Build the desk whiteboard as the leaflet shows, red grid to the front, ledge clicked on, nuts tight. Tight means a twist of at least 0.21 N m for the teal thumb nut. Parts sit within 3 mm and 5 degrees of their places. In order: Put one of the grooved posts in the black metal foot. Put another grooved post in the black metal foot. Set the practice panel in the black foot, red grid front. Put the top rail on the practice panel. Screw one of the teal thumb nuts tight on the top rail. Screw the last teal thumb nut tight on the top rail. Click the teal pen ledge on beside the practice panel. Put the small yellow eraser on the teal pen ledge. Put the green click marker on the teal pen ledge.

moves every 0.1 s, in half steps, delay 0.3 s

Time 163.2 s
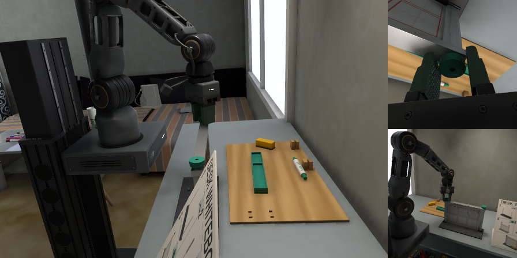C519 R502561443499600500439500579035e440464479

R500500500500390500500
R500500500500388500491
R500500500500388500500
R500500500500398500500
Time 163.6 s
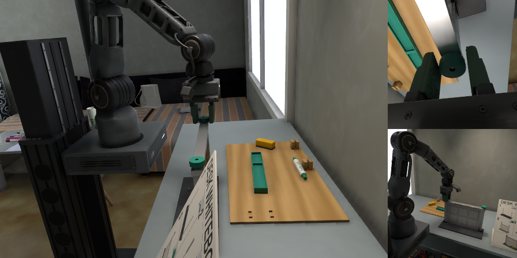C519 R502561443500600500400500508035e440464479

R500500500500438500500
R500500500500478500500
R500500500500496500496
hold
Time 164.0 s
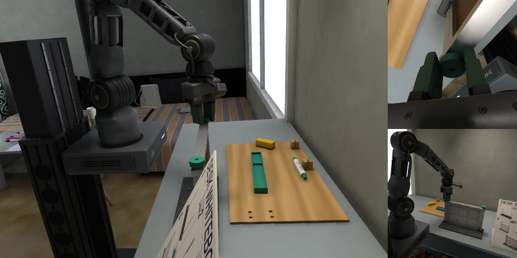C519 R502561443500600499426499433030e440464479

hold
hold
R500500500500546500500
R500500500500594500500
R500500500500610500500
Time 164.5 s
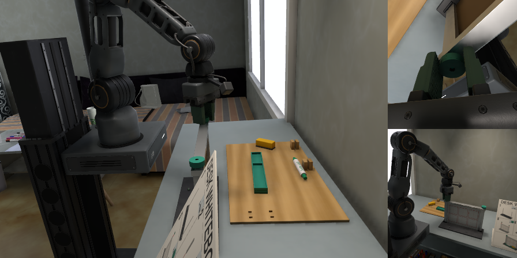C519 R502561443500600499433499426029e440464479

R500500500500610500500
R500500500500610500500
R500500500500612500500
R500500500500612500500
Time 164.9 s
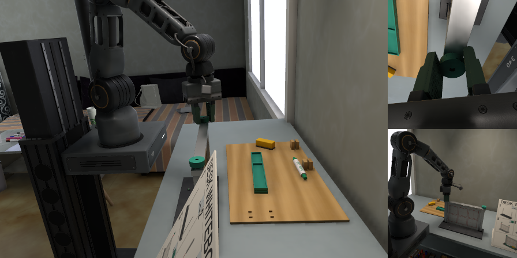C519 R502561443499600500404499472029e440464479

R500500500499610498500
R500500500499610498500
R500500500500610500500
R500500500500610500500
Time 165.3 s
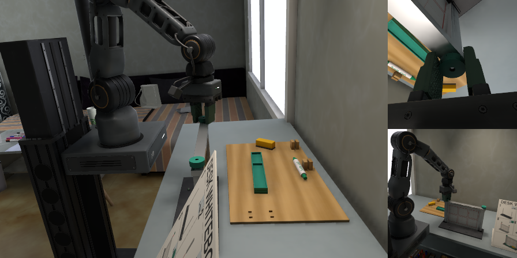C519 R502561443499600500421500561029e440465479

R500500500500610500500
R500500500500610500500
R500498500500610500500
R500498500500612500500
